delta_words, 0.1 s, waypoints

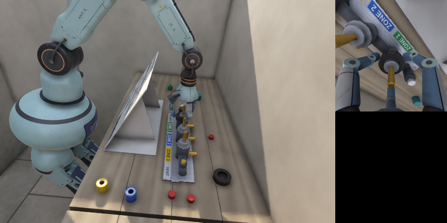R 103 452 692, 0 100 -1, -24 0 97, 59, tips 0 -37 147, 33 19 146, -32 19 147. Base. Camera 521, 4 53 85, 100 -8 0

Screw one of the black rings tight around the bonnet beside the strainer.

R right 0 tipaway 0 close 20t500513497i486492496m514492496
